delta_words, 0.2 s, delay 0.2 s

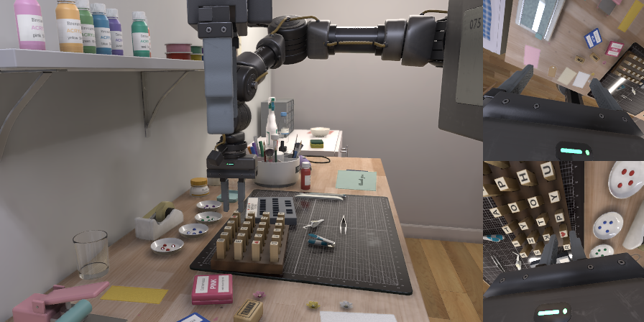R -25 303 884, 0 100 0, -98 0 17, 24. L -17 35 378, 0 100 0, 2 0 100, 110. Base. Camera 1106, 0 22 98, 100 2 0

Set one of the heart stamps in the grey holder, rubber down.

R down 3 tipaway 0 L right 0 B500500500
